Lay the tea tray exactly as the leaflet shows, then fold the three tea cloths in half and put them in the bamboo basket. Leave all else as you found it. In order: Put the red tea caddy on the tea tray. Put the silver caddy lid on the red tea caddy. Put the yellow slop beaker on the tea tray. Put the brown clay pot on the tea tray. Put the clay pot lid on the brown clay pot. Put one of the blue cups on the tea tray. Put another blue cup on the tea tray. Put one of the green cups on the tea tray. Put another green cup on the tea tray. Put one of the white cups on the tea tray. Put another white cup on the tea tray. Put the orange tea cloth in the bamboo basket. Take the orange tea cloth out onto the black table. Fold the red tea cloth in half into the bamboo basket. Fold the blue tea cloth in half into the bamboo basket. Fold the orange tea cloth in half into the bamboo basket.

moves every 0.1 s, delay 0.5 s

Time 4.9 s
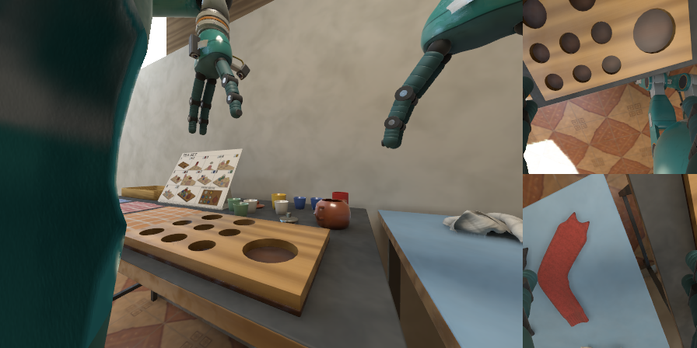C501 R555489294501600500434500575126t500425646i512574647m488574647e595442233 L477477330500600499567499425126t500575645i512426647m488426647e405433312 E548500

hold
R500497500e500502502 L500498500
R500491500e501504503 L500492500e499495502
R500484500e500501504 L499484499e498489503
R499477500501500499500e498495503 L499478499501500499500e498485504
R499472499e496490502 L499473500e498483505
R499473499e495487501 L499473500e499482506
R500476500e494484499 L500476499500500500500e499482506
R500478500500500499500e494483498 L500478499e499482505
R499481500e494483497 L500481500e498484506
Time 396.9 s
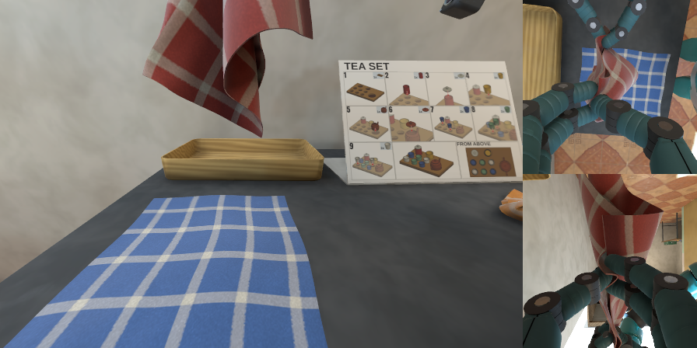C522 R512469306407538500500500400000t500494646i512504648m488503647e619486270 L495447303521598500504499400000t500492640i512482644m488484645e414417286 E500523

R503487500500500486500 L495500500500500486500
R502487499500499486500 L495500500500500486500e474514490
R502488499500499486500 L495500500500500486500e475514489
R502488500500500485500 L496501500500500486500e477516490
R502487500500500485500 L497502500500500485500e476517488
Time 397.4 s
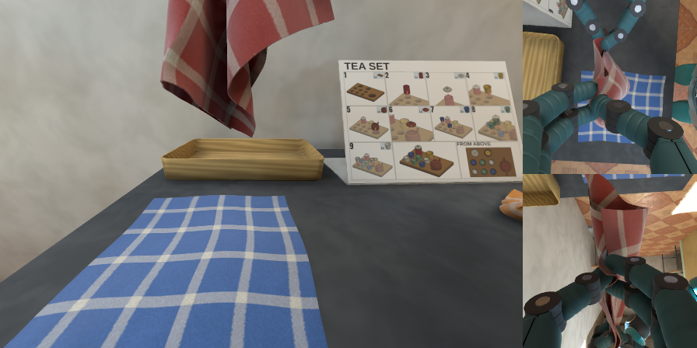C522 R514463306419559500500500400000t500494646i512504648m488502646e616470278 L493446303544590500503498400000t500492640i512482644m488484646e401424283 E500523

R502487500500500485500 L497502500500500485500
R502488499500500485500 L498502500500500486500
R502488499500500486500 L499503500500500486500
R502489500500500486500e481475507 L500503500500500486500
R502489500501500486500e484472503 L500502500500500486500
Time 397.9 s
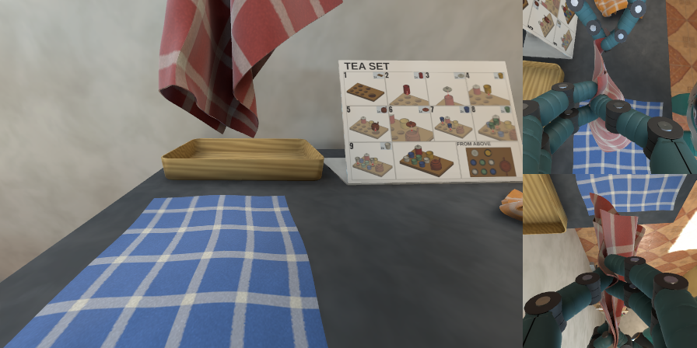C522 R516456306438579500501500400000t500495645i512503648m488502646e607455285 L491446303567574500503498400000t500492640i512482644m488484646e387433278 E500523

R502489500501500487500e486470499 L501503500500500486500
R502490500500500488500e488472497 L502503500500500487500
R502490500500500488500e486473497 L502502500500500488500
R501491500500500488500e486474496 L502503500500500489500
R501492500500500489500e487476495 L503503500500501489500
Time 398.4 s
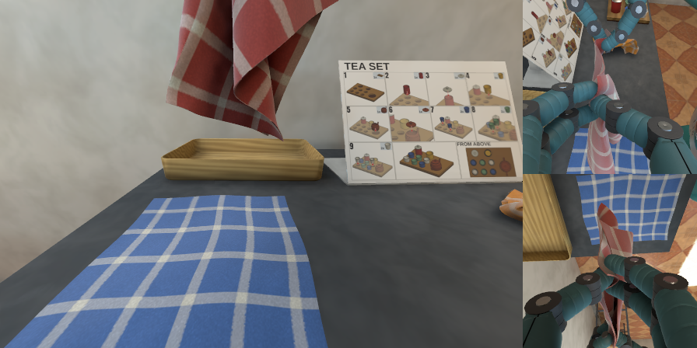C523 R520454304462593500500500400000t500495645i512503648m488502646e599444287 L493450301585553500502497400000t500492640i512482644m488484646e380445270 E500523

R501492500500500490500e489480495 L504502500500501490500
R502493500500500491500e488484497 L504502499500500491500
R501494500501500492500e491486496 L503502499500500493500
R501495500501500493500e491488497 L502502500500500494500
R501495500500500495500e492489497 L502501500500500494500
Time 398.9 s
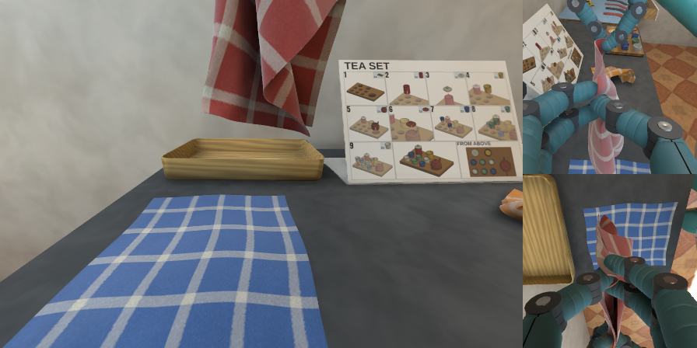C522 R519445306484599500501500400000t500495645i512503648m488502646e590426288 L492448303595533500502496400000t500492640i512482644m488484646e373450269 E500523

R501497500500500496500e495492497 L502501500500500495500
Re497495498
R500500500500500499500
L500500500
hold
